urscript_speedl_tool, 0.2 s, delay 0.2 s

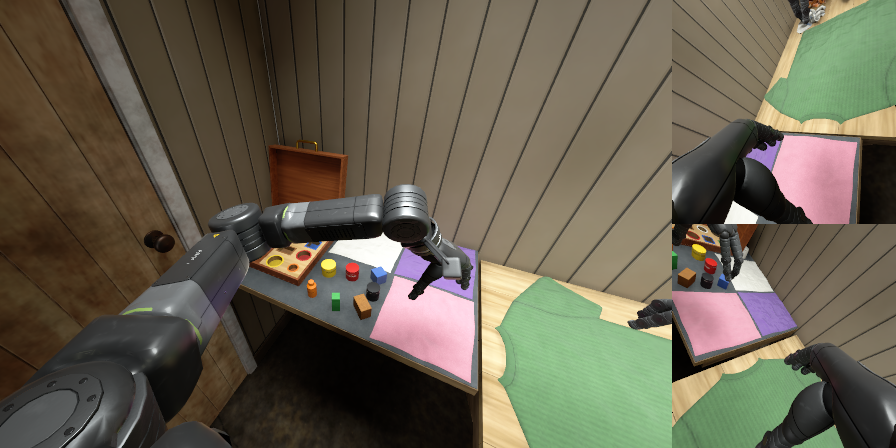R 482 350 158, -1 100 1, -8 -1 100, 96, tips 15 -12 123, 21 106 124, 4 106 125, -13 107 122, -28 104 102. L 209 398 326, -1 100 1, -97 0 -25, 96, tips 15 12 123, 21 -106 124, 4 -106 125, -13 -107 122, -28 -104 102. Base. Head 30 35. Camera 1450, -1 58 82, 100 1 0

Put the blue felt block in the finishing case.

speedl(in_tool([0.018, 0.025, -0.004, 0.02, -0.01, 0.00]), a=5) # right
rq_move(0) # right
set_thumb([0.000, 0.000, 0.000]) # right
set_index([0.000, 0.000, 0.000]) # right
set_middle([0.000, 0.000, 0.000]) # right
set_ring([0.000, 0.000, 0.000]) # right
set_little([0.000, 0.000, 0.000]) # right
speedl(in_tool([-0.026, 0.013, 0.005, 0.01, 0.02, 0.00]), a=5) # left
rq_move(0) # left
set_thumb([0.000, 0.000, 0.000]) # left
set_index([0.000, 0.000, 0.000]) # left
set_middle([0.000, 0.000, 0.000]) # left
set_ring([0.000, 0.000, 0.000]) # left
set_little([0.000, 0.000, 0.000]) # left
set_base([0.033, 0.094, 0.07])
set_head([0.00, 0.00])
